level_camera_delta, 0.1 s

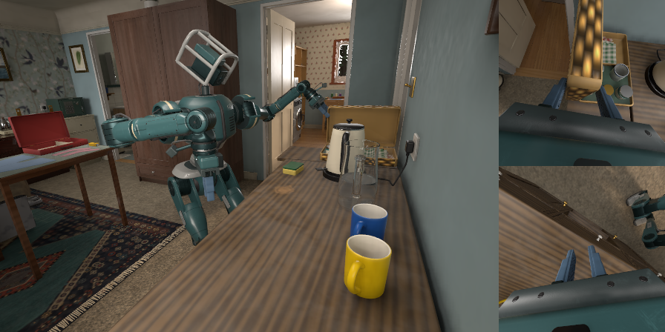R -124 305 662, 1 100 -1, -35 1 94, 25. L 434 203 1447, 64 71 -28, -48 10 -87, 55. Base. Camera 413, -1 32 95, 100 4 0

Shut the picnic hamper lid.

R500500500 L491508469511513496513 B500500500
